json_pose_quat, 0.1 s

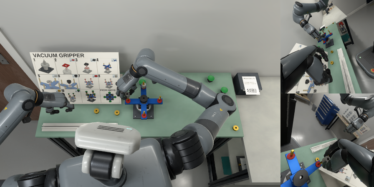R 437 -111 182, 1 0 -100, -26 97 -1, 12, tips 17 32 123, 25 62 124, 6 59 124, -14 43 56. L 418 184 206, -1 0 -100, -9 100 0, 13, tips 17 -26 108, 26 -67 109, 6 -44 75, -13 -41 66. Camera -39 -46 1141, 43 -12 -89, -25 -97 0
{"right": {"position": [0.437, -0.111, 0.182], "rotation": [0.005, -0.130, 0.991, -0.003], "gripper": 0.012, "thumb": [0.017, 0.032, 0.123], "index": [0.025, 0.062, 0.124], "middle": [0.006, 0.059, 0.124], "ring": [-0.014, 0.043, 0.056]}, "left": {"position": [0.418, 0.184, 0.206], "rotation": [0.006, 0.043, -0.999, 0.000], "gripper": 0.013, "thumb": [0.017, -0.026, 0.108], "index": [0.026, -0.067, 0.109], "middle": [0.006, -0.044, 0.075], "ring": [-0.013, -0.041, 0.066]}}

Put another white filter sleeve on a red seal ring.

{"right": {"position": [0.437, -0.112, 0.175], "rotation": [0.004, -0.130, 0.991, -0.003], "gripper": 0.000, "thumb": [0.018, 0.044, 0.119], "index": [0.024, 0.056, 0.123], "middle": [0.006, 0.053, 0.122], "ring": [-0.013, 0.043, 0.056]}, "left": {"position": [0.418, 0.184, 0.207], "middle": [0.006, -0.043, 0.074]}}
